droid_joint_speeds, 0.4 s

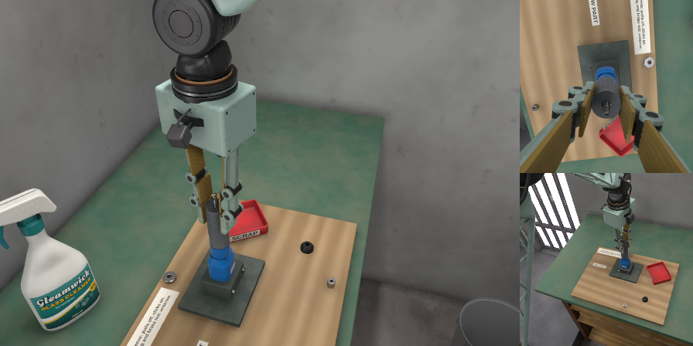R joints 1 32 99 0 48 -77, 795 -18 226, 0 0 -100, 97 -24 0, 35. Torso joints 148. Camera 555 454 727, 25 -74 -62, -95 -32 0

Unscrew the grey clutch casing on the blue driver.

[0.00, 0.00, -0.01, 0.00, 0.00, -1.53, 0.86, 0.000]
